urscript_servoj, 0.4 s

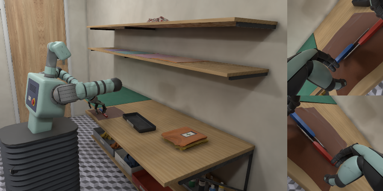R joints 104 27 -93 116 89 -111 160, 430 26 847, 1 0 -100, 99 -14 1, 29, tips 13 19 104, 18 60 105, 3 61 105. L joints 81 76 -83 136 60 -77 107, 453 189 846, 0 0 -100, -99 14 0, 30, tips 12 -19 105, 18 -61 105, 4 -61 106. Torso joints 182. Base. Camera -349 -1397 1431, 63 73 -27, 76 -64 3
servoj([1.8074, 0.4734, -1.6264, 2.0304, 1.5447, -1.9304, 2.7956]) # right
rq_move(163) # right
set_thumb([0.013, 0.019, 0.104]) # right
set_index([0.018, 0.060, 0.105]) # right
set_middle([0.003, 0.061, 0.105]) # right
servoj([1.4060, 1.3347, -1.4534, 2.3732, 1.0557, -1.3445, 1.8715]) # left
rq_move(162) # left
set_thumb([0.012, -0.019, 0.105]) # left
set_index([0.018, -0.061, 0.105]) # left
set_middle([0.004, -0.061, 0.106]) # left
set_torso([0.182])
set_base([0.000, 0.000, 0.0000])

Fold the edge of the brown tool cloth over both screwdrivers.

servoj([1.8017, 0.4681, -1.6290, 2.0237, 1.5387, -1.9286, 2.7938]) # right
set_thumb([0.013, 0.018, 0.104]) # right
servoj([1.4111, 1.3368, -1.4682, 2.3708, 1.0444, -1.3325, 1.8721]) # left
set_thumb([0.012, -0.018, 0.105]) # left
set_base([0.000, 0.000, 0.0001])
